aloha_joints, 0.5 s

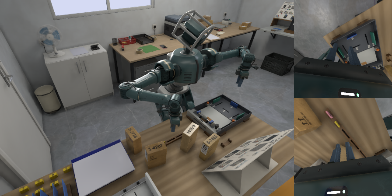R joints 97 80 -93 119 -87 93 -24, 366 -356 929, -1 0 -100, -89 45 1, 17. L joints 105 83 -87 134 104 -102 -78, 298 314 991, 0 0 -100, 76 -65 0, 35. Torso joints 341. Base. Camera 879 -807 1673, -70 38 -61, 49 87 -2
[1.838, 1.450, -1.511, 2.345, 1.820, -1.780, -1.363, 0.32, 1.691, 1.399, -1.629, 2.082, -1.517, 1.615, -0.421, 0.15, 0.341, 0.000, 0.000, 0.000]

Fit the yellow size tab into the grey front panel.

[1.838, 1.450, -1.512, 2.345, 1.819, -1.780, -1.364, 0.32, 1.547, 1.525, -1.700, 2.036, -1.641, 1.439, -1.045, 0.15, 0.341, 0.000, 0.000, 0.000]
